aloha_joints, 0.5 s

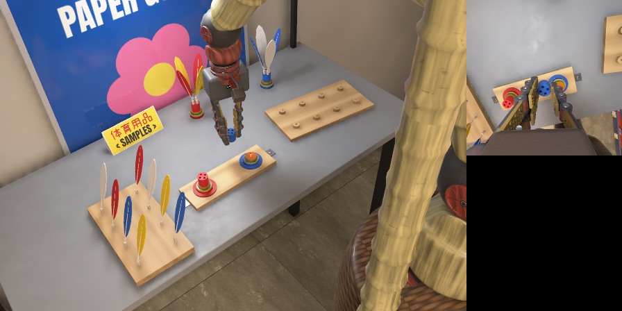R joints -21 18 36 88 0 37 18, 561 205 108, 1 1 -100, 5 -100 -1, 23. Torso joints 285. Base. Camera -275 441 873, 69 -20 -70, -34 -94 -7
[-0.365, 0.309, 0.626, 1.544, 0.007, 0.645, 0.307, 0.17, 0.285, 0.000, 0.000, 0.000]

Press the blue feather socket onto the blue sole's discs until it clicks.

[-0.309, 0.266, 0.656, 1.608, -0.002, 0.604, 0.295, 0.10, 0.285, 0.000, 0.000, 0.000]
